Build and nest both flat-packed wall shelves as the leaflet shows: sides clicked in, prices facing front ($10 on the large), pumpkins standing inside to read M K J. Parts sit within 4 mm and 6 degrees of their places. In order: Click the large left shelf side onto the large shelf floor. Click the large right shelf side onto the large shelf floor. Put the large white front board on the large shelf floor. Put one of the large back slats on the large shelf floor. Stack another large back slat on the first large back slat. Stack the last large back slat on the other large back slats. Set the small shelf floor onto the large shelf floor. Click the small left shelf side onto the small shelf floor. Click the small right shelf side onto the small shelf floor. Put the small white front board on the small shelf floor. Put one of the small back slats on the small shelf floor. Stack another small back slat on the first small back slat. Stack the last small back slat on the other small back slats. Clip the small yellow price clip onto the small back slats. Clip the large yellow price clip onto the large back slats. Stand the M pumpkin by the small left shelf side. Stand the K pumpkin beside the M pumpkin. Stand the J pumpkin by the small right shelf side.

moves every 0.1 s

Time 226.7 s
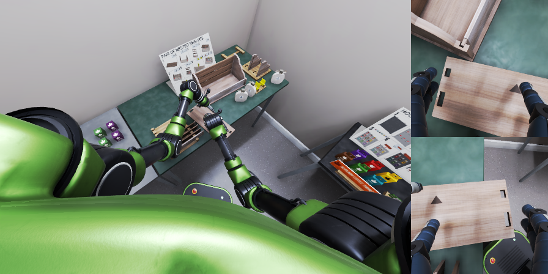C565 R520692359541588523568487428126t500428646i512571647m488571647e546652256 L500694397513592538583511445125t500572646i512429647m488429647e459642303

R502435498 L514453444503466502500
R502437498 L513460447503467502500
R502454499 L509474463502477501500
L505487481
L503496492
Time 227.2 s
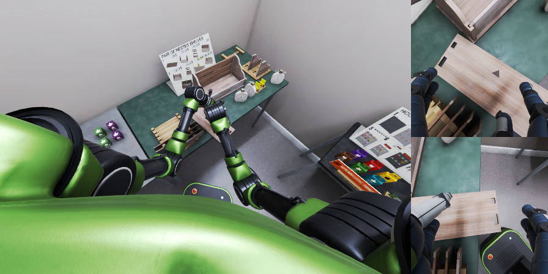C565 R521674359540588524569488428126t500428646i512571647m488571647e544651259 L503681383499591540596512475125t500572646i512429647m488429647e459650286

L502500496
R498497501
hold
hold
R505493500498495500500 L495495497504490500500
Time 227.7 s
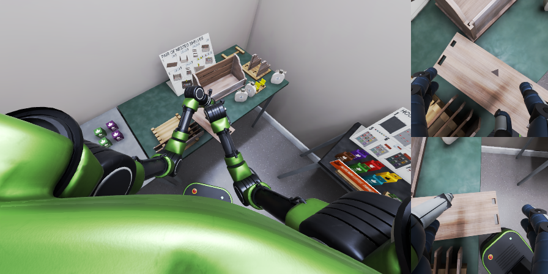C565 R521673359540588525569488429126t500428646i512571647m488571647e545651259 L503681382500592539596511475125t500572646i512429647m488429647e459650286

R511487500497488502500 L489489497504480497500
R518480499497481503500 L483482497503471493500
R522476498498475505500 L480478495503467489500
R522471497502471505500 L480474494502464486500
R520468497505468505500 L482474492501464484500
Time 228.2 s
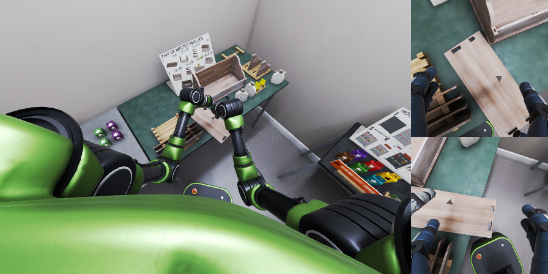C565 R527665359527590534588492453126t500428646i512571647m488571647e549652258 L496673381495592540599499516125t500572646i512429647m488429647e457652279

R517466498508468504500 L485476491501465482500
R515467499509469504500 L488480490501468483500
R514472501509472503500 L492488489501473485500
R512478503507476501500 L496494488501478489500
R511486506504481499500 L499503488501483493500
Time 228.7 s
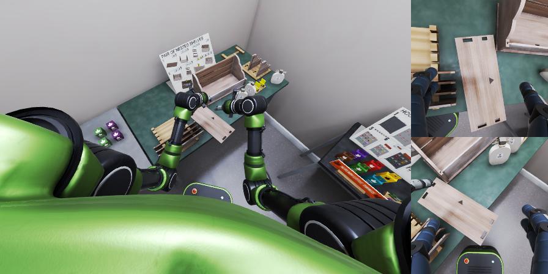C565 R533653360506586551600498491126t500428646i512571647m488571647e554652258 L493668377498592539583479553125t500572646i512429647m488429647e454654272

R511493508501485498500 L501509488501488496500
R511499509498489498500 L502514488500491500500
R511503509496492497500 L503517488500494502500
R510505509495494497500 L503517489500496503500
R508505507495496497500 L503516490500498504500
